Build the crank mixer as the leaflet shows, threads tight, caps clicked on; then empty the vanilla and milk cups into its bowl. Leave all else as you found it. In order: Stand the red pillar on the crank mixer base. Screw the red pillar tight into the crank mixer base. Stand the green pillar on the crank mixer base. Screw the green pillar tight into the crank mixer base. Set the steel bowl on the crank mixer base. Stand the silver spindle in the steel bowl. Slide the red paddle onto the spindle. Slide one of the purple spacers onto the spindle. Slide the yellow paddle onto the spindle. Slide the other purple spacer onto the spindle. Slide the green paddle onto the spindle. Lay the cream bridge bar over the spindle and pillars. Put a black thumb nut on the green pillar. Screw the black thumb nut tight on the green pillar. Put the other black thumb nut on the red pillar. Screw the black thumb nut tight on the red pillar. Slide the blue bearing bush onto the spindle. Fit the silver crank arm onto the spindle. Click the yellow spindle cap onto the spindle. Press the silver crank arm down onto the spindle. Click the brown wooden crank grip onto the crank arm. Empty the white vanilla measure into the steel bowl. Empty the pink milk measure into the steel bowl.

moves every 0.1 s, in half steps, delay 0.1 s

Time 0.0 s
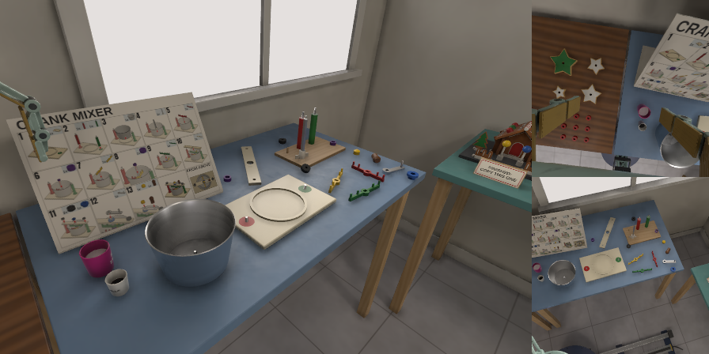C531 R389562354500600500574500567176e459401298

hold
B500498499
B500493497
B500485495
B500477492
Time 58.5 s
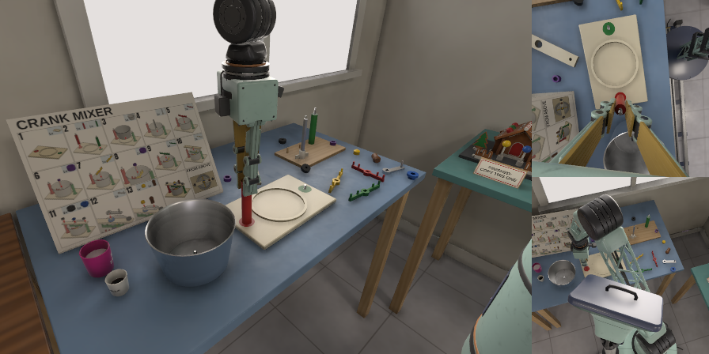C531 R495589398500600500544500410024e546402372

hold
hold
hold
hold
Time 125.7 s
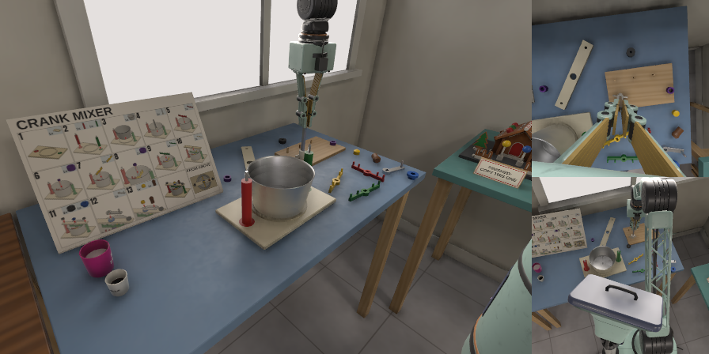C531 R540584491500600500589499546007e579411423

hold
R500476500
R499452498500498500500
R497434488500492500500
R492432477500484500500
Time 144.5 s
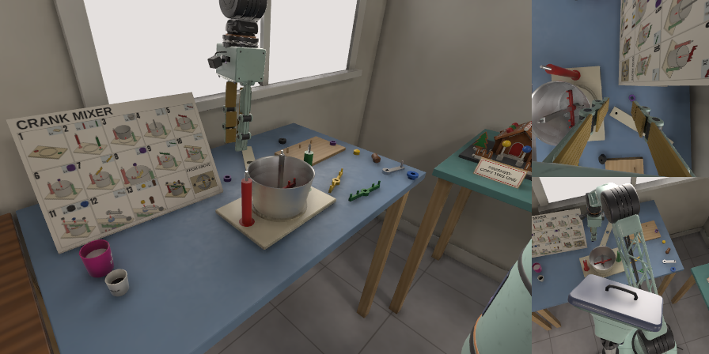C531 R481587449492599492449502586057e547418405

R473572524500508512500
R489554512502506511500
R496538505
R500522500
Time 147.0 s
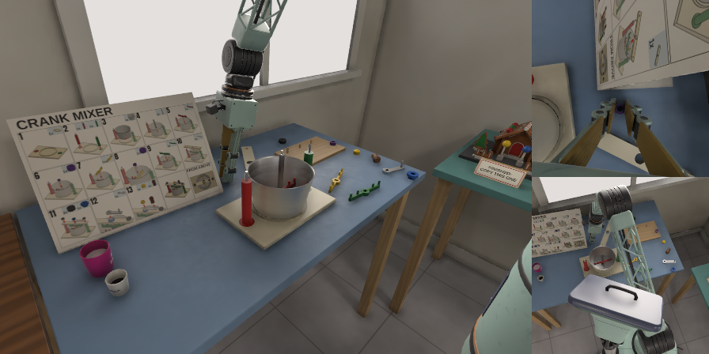C531 R476615453485598492454500589022e538435415

hold
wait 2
R502478499
R502454496500498500500
R512422490500490500500
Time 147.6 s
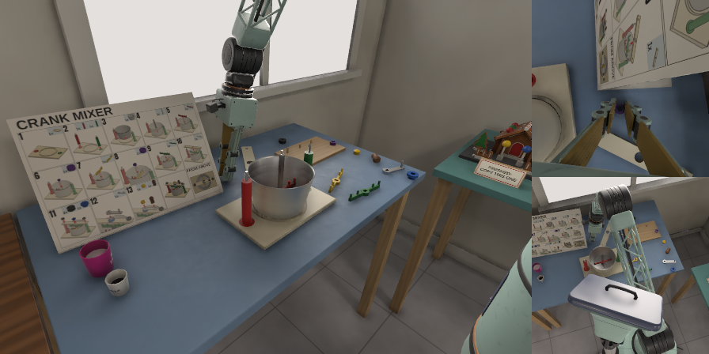C531 R476610453484598492454500589022e540431413

R521406482500482500500
R536398467499478498500
R547402455498474497500
R556412447498474497500
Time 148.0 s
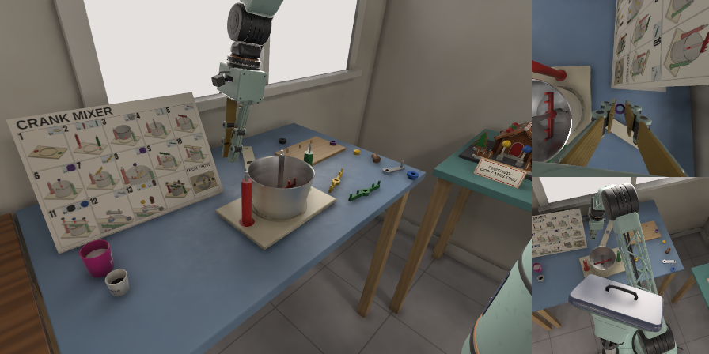C531 R482592448485598491443498582022e548419407

R563418443496474498500
R570426436496472498500
R574434434495472496500
R577444431497474495500
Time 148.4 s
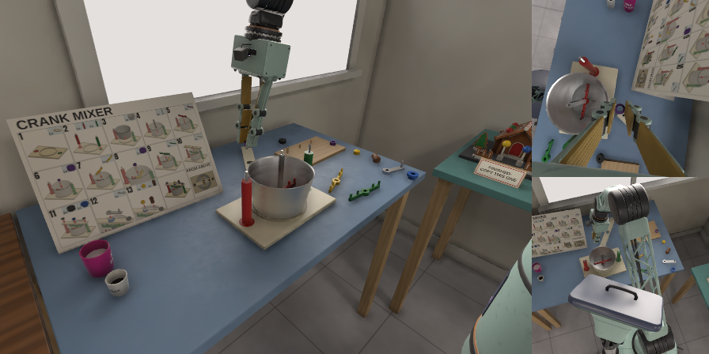C531 R498574434486598489426497567022e564399393

R579452430497474495500
R570466436495478496500
R558480446495484496500
R540498462
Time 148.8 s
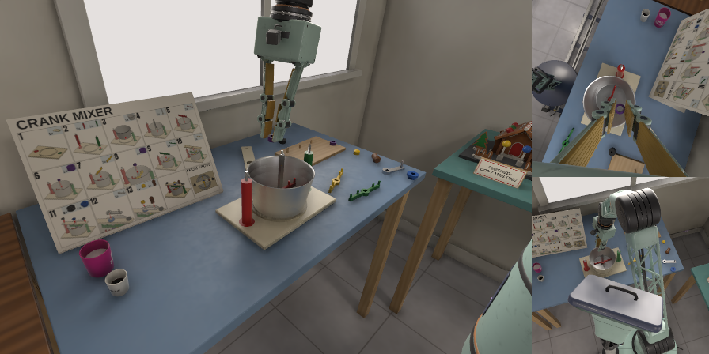C531 R512566421489599487417498555022e574389383

R525510477497496495500
R511516491
R501512497
hold
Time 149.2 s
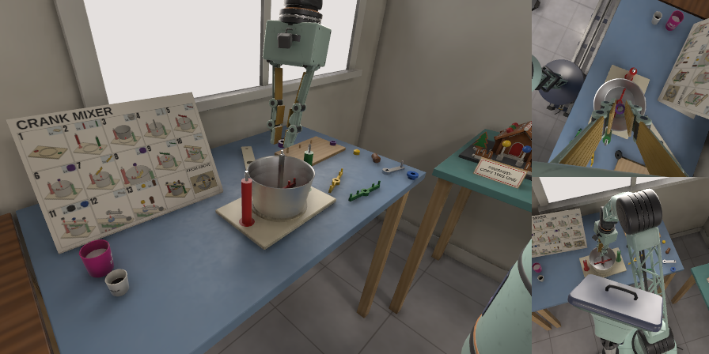C531 R516568418491599485416500554022e574389383

R500502500
hold
hold
hold
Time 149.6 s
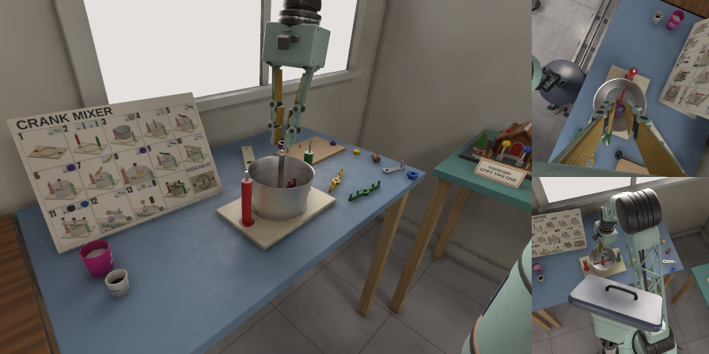C531 R516569417491599485416500554022e574389383

R500504500
R500508500
R500510500
R500510500
R500510500
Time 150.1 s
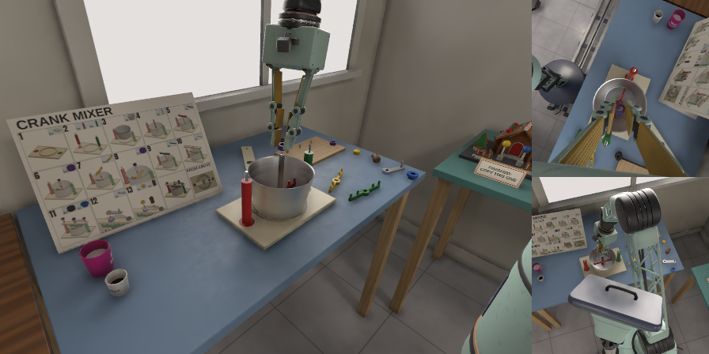C531 R516570417491599485416501554022e573390384

R500510500
R500510500
R500510500
R500510500
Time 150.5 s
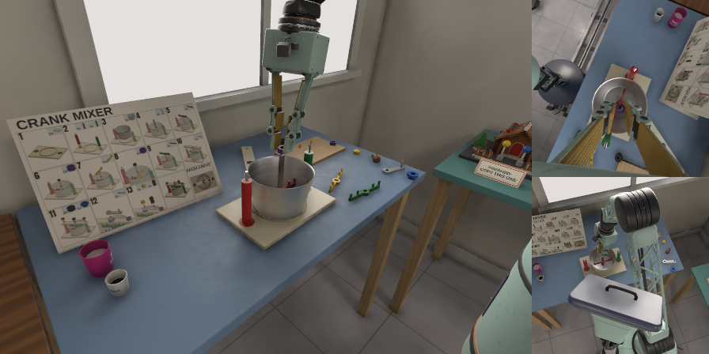C531 R516572418491599485416500554022e572391385

R500510500
R500510500
R500510500
R500508500
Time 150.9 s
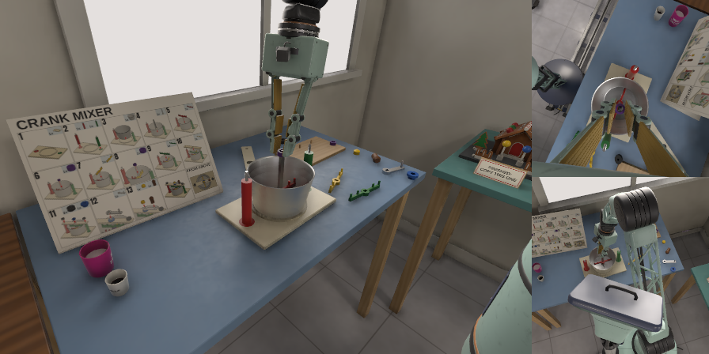C531 R516575418491599485416500554022e570393386

hold
hold
hold
R500524500
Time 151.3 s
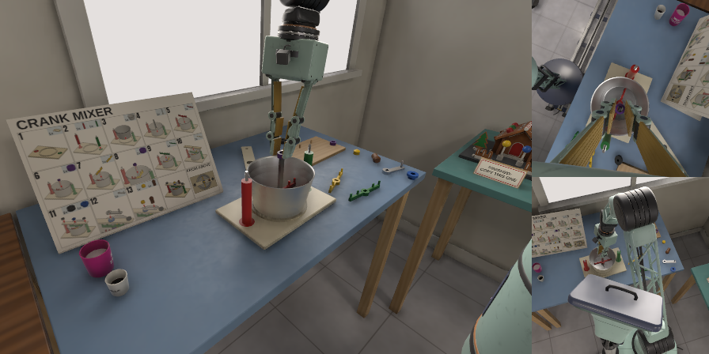C531 R516575418491599485416500554022e570393387

R500552500
R500576500
R502582499
R501578502
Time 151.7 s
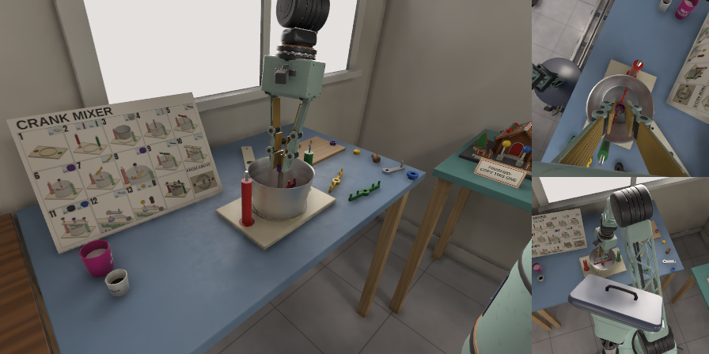C531 R516589417492598485416501554022e562401394

R501564502501500502500
R500542500
R500524500
R500508500
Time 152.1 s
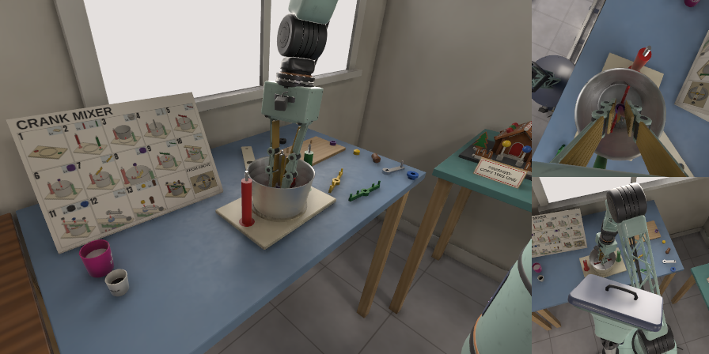C531 R516599418491598485416501554022e557407399

hold
hold
R502500499500500500513
hold
hold
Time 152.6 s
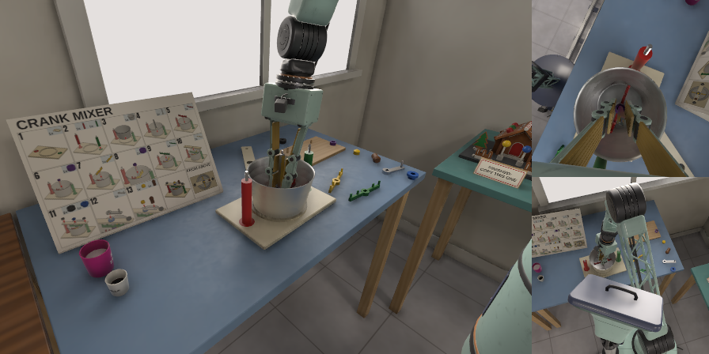C531 R516600418491598485416500554022e556408399

R500500500
hold
hold
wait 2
R500476500
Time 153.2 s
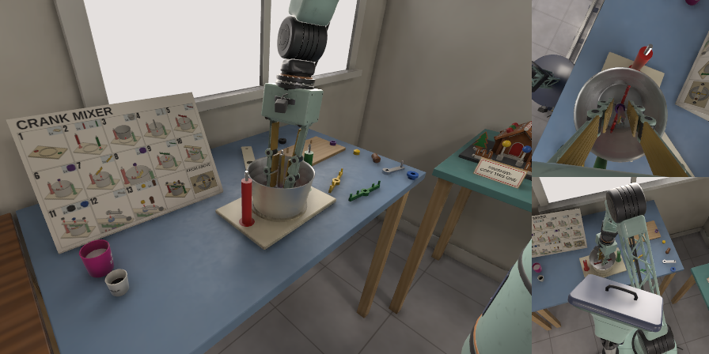C531 R516600418491598485416500554036e556408399

R500448500
R500412500
R498394501
R500390500
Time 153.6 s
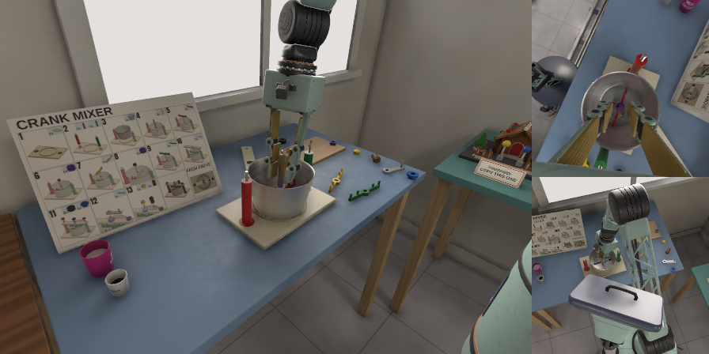C531 R516587418490598486416500554036e566397391

R500400500
R503424505
R514448510499500498522
R534472528501500497500
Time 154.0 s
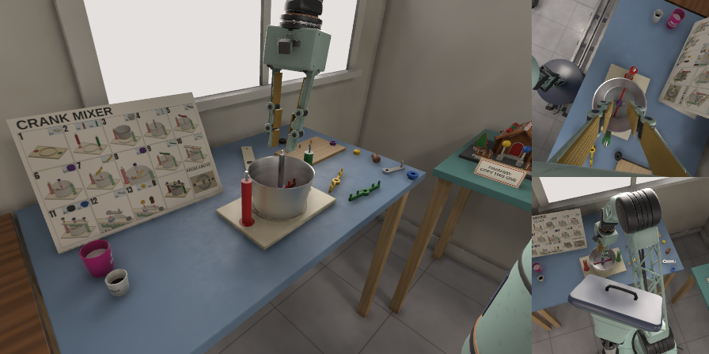C531 R516567418490599486416499554036e576388382

R561486547503498498500
R583504563505496497500
R595524570507496496500
R597540573508498495500
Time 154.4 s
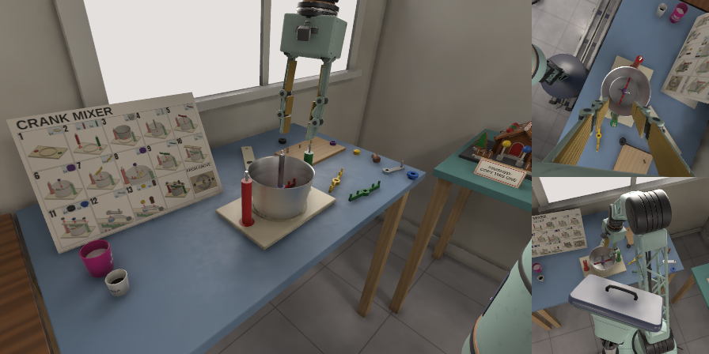C531 R528565427491599488415499553058e582387385

R597548573510498494500
R592558569509496492500
R586570564511496491500
R577584557512496490500
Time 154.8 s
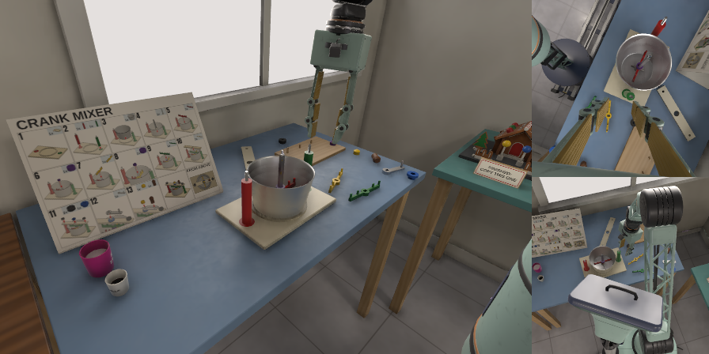C531 R550577443494600492414499550058e589392401

R565592549512496490500
R545592533511496491500
R526582519
R509562506507498496500
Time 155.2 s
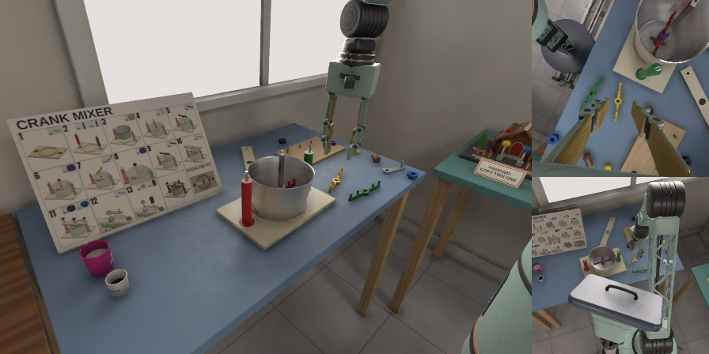C531 R562595452498600497412500548058e586403416

R502544503
R499526498
R500514500
hold
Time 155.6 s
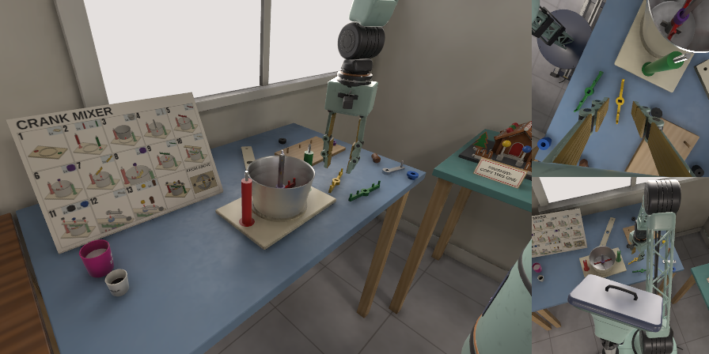C531 R563604453500600499412500547058e582408420

hold
hold
R502522499
R504542500
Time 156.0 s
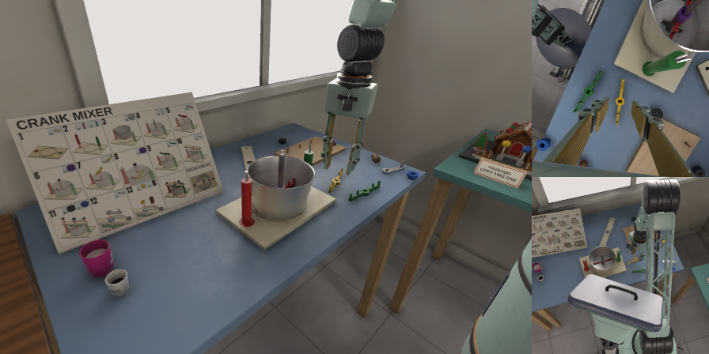C531 R563604453500600500412500547058e581409421

R503550501
R502542499
R500528500
R500518500
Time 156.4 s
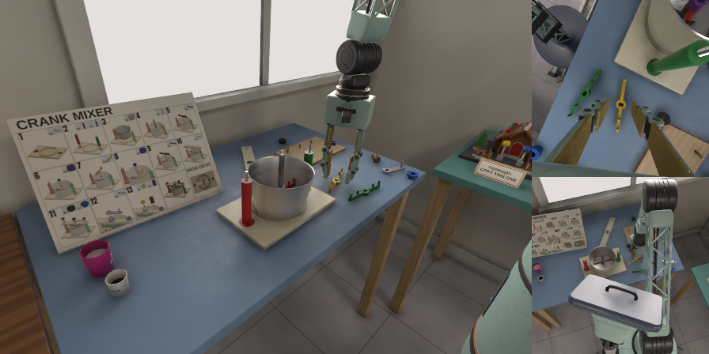C531 R563614453500600499412500547058e578416427

hold
hold
hold
R500500500500500500460
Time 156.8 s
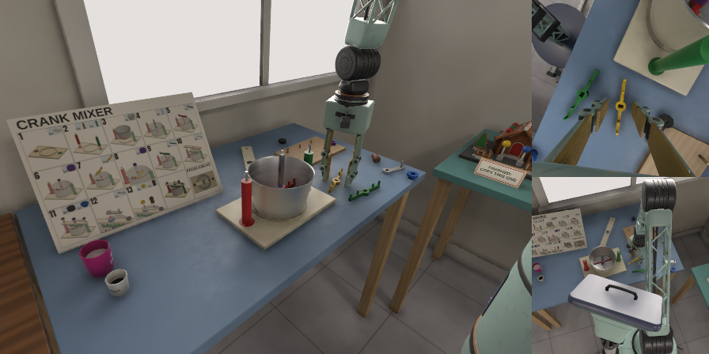C531 R563616453500600500412500547058e578416428

R500502500500500500460
R500500500500500500460
R500500500500500500462
hold
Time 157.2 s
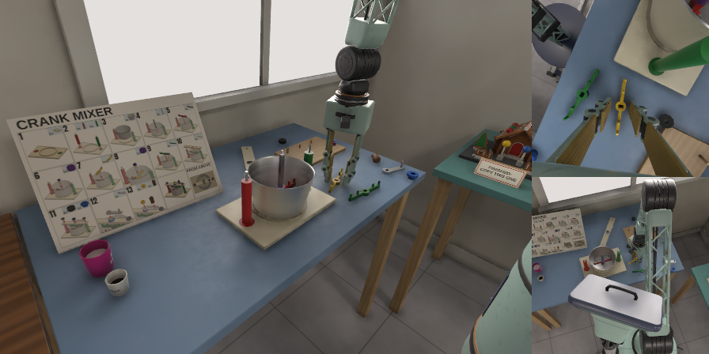C531 R563616453500600500412500547038e578417428

hold
hold
hold
R500478500
